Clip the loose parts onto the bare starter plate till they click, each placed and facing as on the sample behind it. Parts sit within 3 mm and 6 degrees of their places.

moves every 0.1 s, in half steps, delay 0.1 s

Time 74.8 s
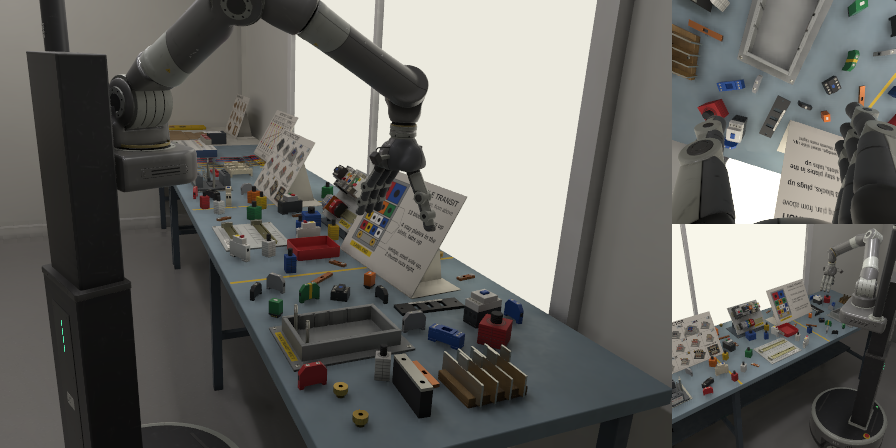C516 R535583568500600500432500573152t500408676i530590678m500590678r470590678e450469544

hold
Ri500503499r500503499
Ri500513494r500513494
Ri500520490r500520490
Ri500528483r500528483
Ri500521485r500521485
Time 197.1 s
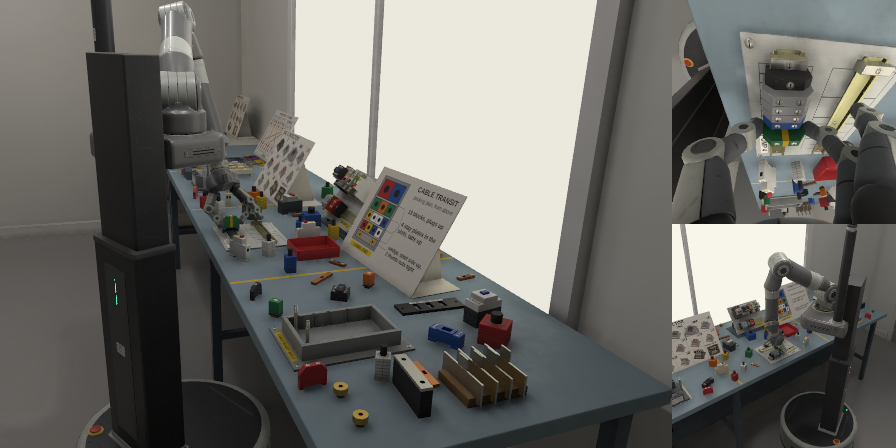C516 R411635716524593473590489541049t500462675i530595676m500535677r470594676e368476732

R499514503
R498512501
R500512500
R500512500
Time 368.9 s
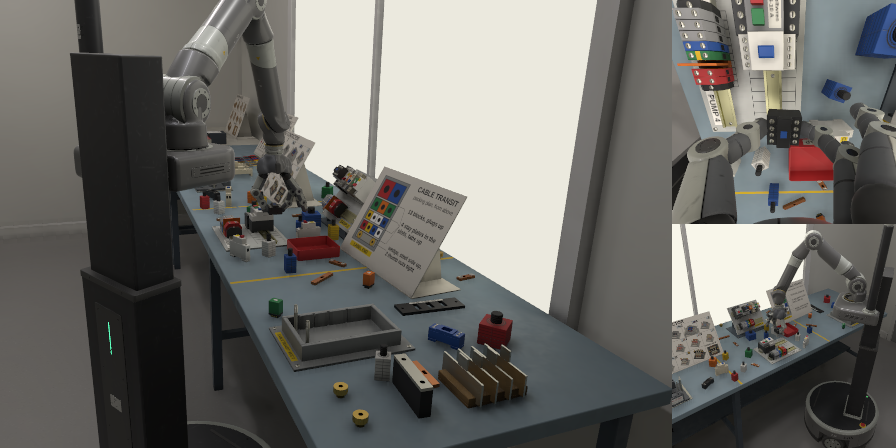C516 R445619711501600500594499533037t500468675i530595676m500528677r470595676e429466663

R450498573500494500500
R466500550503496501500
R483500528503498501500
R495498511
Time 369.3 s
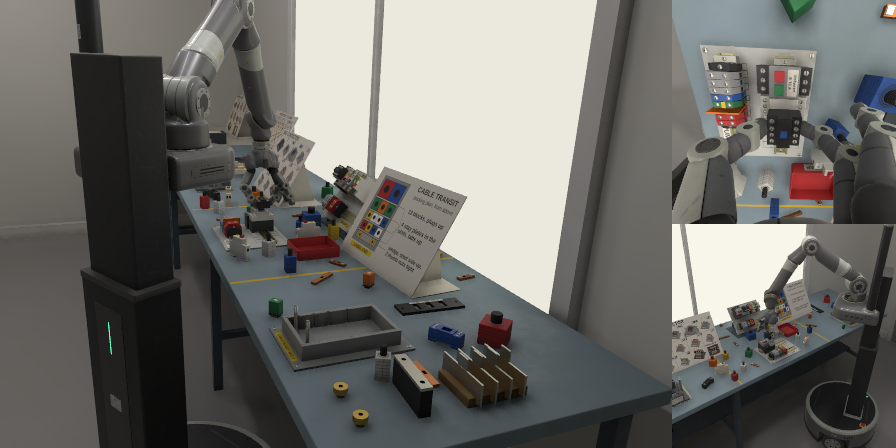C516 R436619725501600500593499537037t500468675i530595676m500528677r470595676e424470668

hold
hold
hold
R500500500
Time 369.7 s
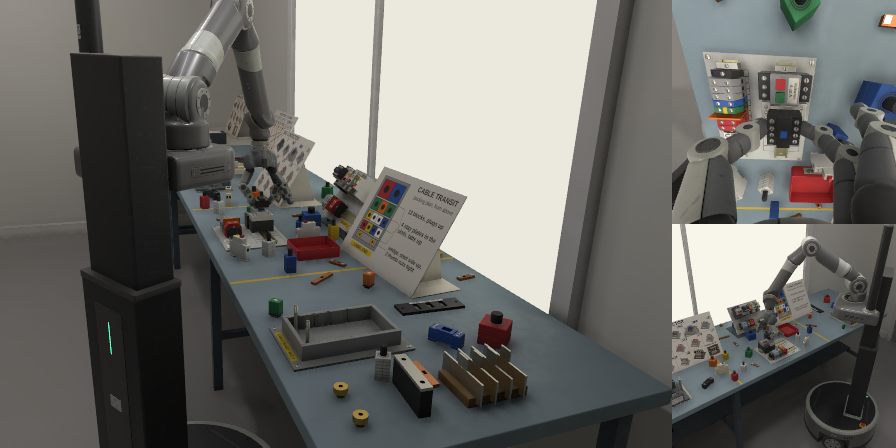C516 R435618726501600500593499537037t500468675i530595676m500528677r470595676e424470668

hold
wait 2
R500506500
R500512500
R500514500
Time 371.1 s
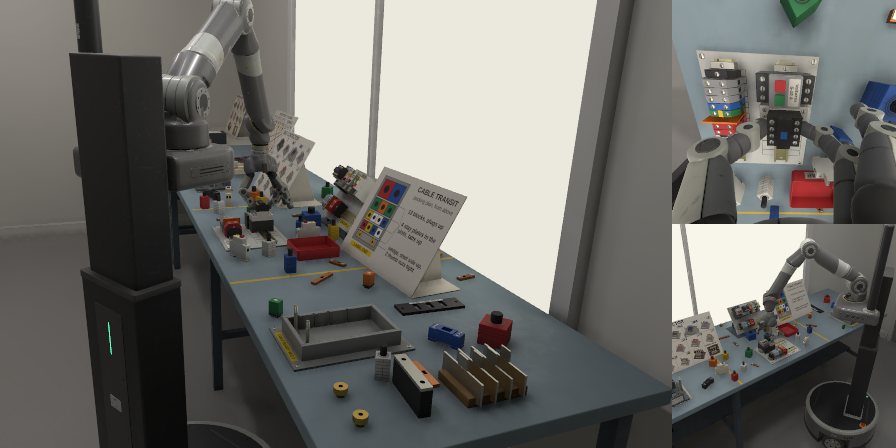C516 R435622726501600500593499537036t500469674i530595676m500529676r470595676e424473670

Rt500534486m500450474
Rt500535486m500449473
hold
Rm500448473
R500518500
R500508500
R500500500
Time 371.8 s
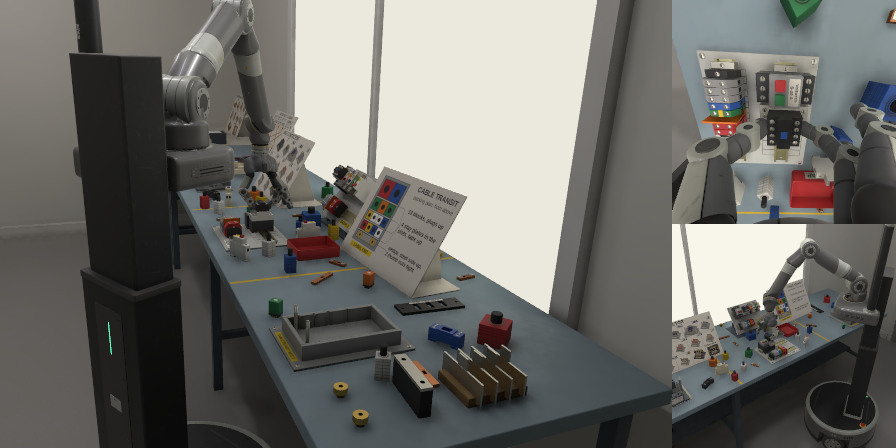C516 R435622726501600500593499537036t500469674i530595676m500528677r470594676e424473670

R500494500
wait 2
Rt500526490m500460482
R500500500t500509498m500485496
Rt500499500m500501500
Rt500498500m500502500
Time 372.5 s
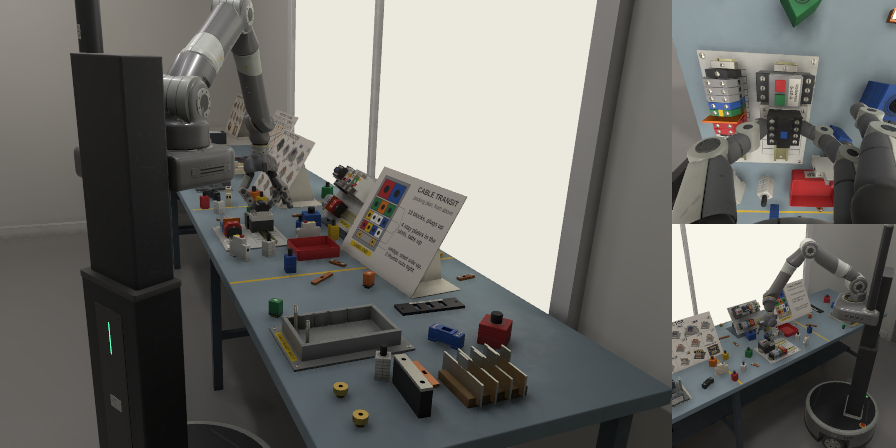C516 R435622726501600499593499537039t500467675i530595676m500530677r470594676e424472670

Rt500497500m500502500
R500498500t500496500m500503500
R500484500t500492500i500514493m500508500r500514493
R500470500t500494500i500520489r500520489
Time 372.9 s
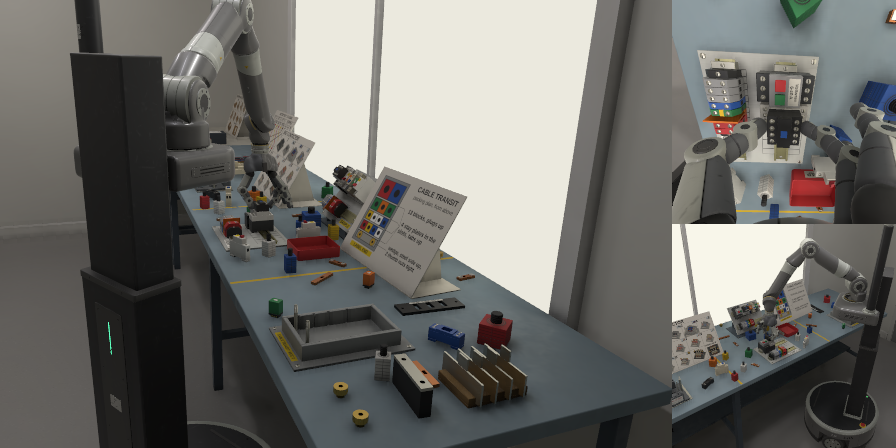C516 R435620726501600499593499537048t500463675i530598675m500534677r470597675e424471669

R500464500t500496501i500520488
R500468500i500516489m500501501r500515490
R500482500i500511491r500511492
Rr500510492
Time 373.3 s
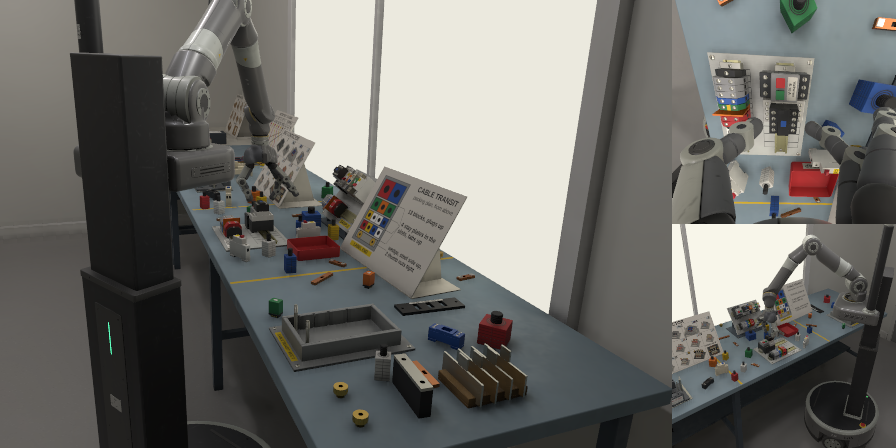C516 R435614726501600500593499537057t500459676i530622660m500539678r470620661e423467666

Ri500504497
hold
hold
R505482497500504500500t500508500m500494500
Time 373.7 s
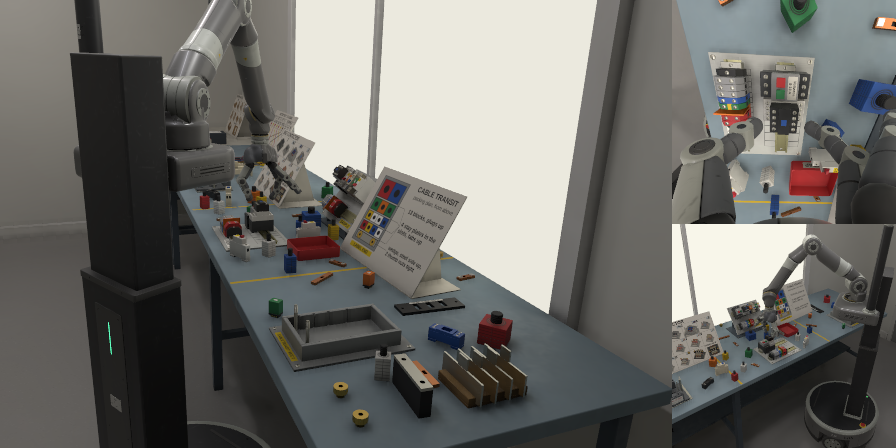C516 R435614726501600499593499537057t500459676i530625657m500539678r470624657e423467666

R514468493500512500500t500510500
R539474479501530502500t500505500m500494500
R560490467501548502500t500505500m500494500
R569498463500560500500t500504499i500499501m500493498r500500501
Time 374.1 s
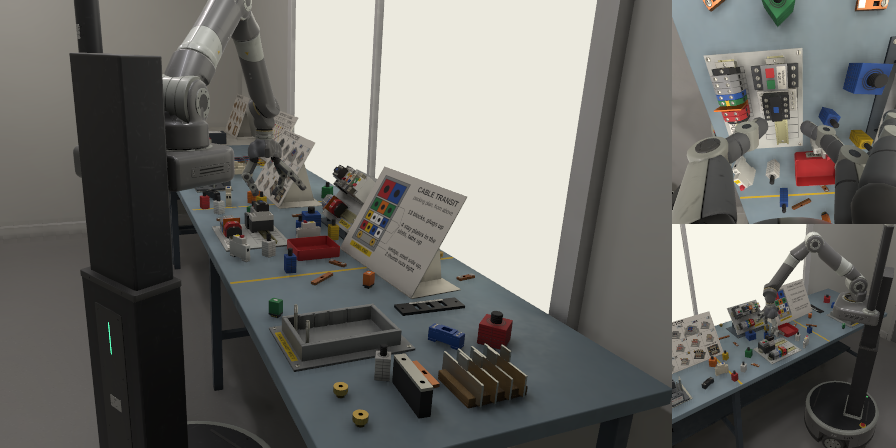C516 R443609721501600500599499515042t500466676i530625657m500532678r470624657e425463662

R566500462500568500500t500514496i500496504m500480494r500495505
R561498465500570500500t500504499i500499500m500493498r500499501e519496489
R560500467500570500500t500498501i500501499m500504502r500501499e519498492
R562500467500570500500t500495502i500504496e512500497
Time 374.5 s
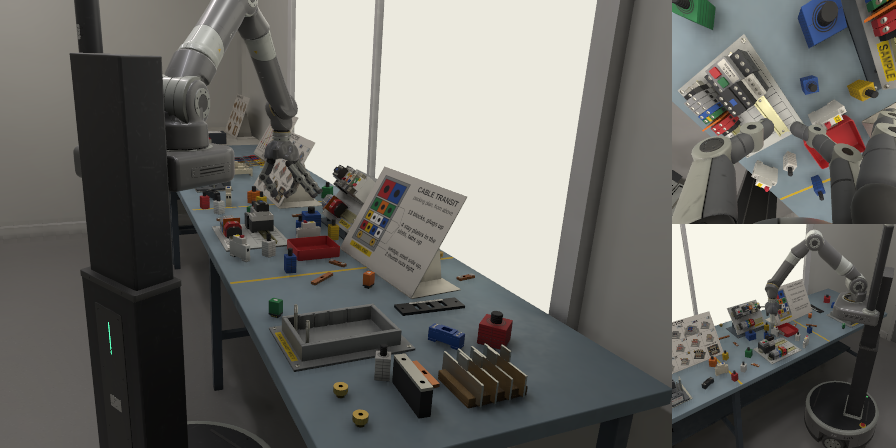C516 R459609713500600500590500456029t500472675i530621660m500524677r470622659e429462660

R562500467500570500500i500505496m500507502e511502498
R565502463500570500500e513504498
R566508462500566500500
R558530468502556499500i500501499
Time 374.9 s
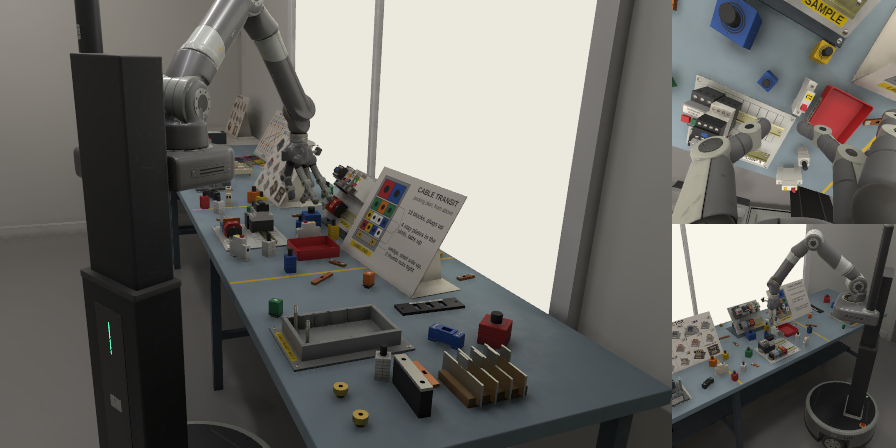C516 R472610706499600500560500420035t500470676i530625657m500528678r470623659e432463660

R545552477502544499500
R525552488500524500500r500502498
R508538497
R499520498
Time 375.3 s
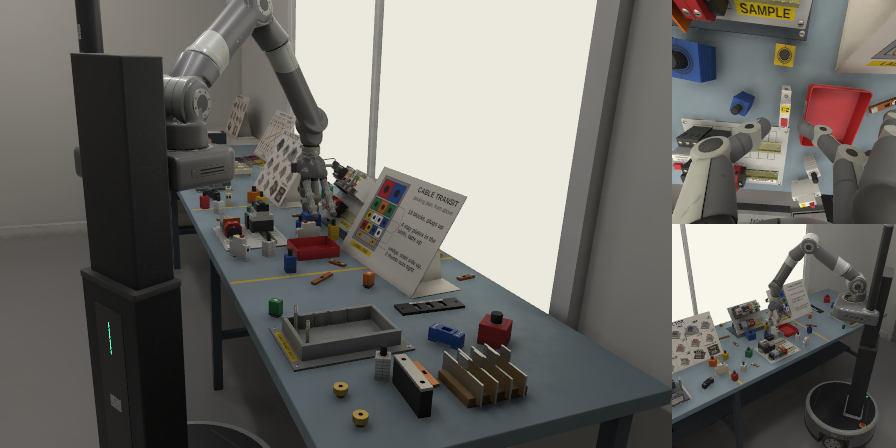C516 R478620702499600500541500409035t500470676i530625657m500529678r470623659e437470663

R499506498r500503497
hold
hold
hold
R499512498499504498500
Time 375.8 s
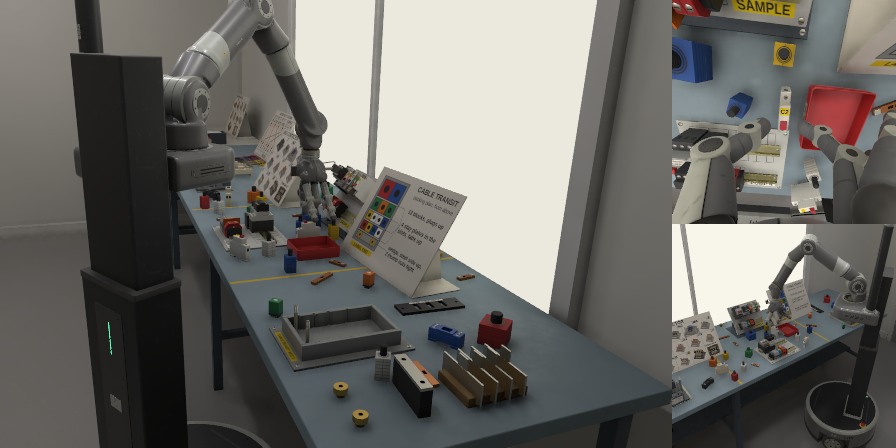C516 R478621702500600500542500409035t500470676i530625657m500529678r470623659e437470664

R499526498499506498500
R499538498500504500500
R502540499500502500500
R502536499
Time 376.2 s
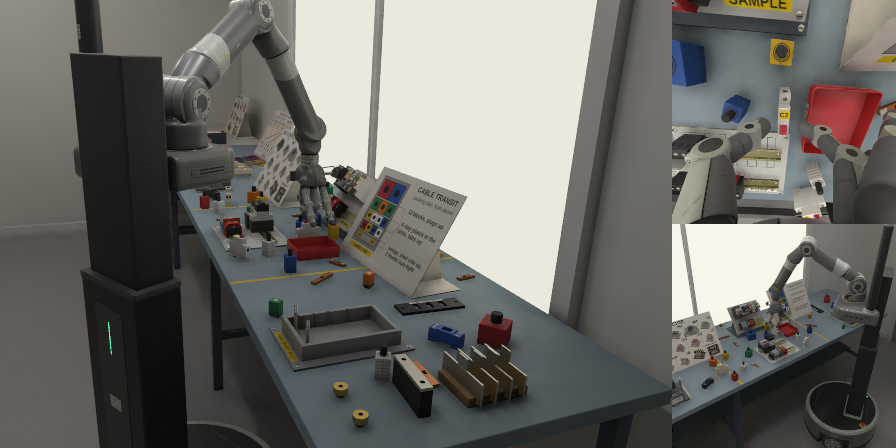C516 R478627702500600500539500408035t500470676i530625657m500529678r470622659e438476667

R500526500
R499514498
hold
hold
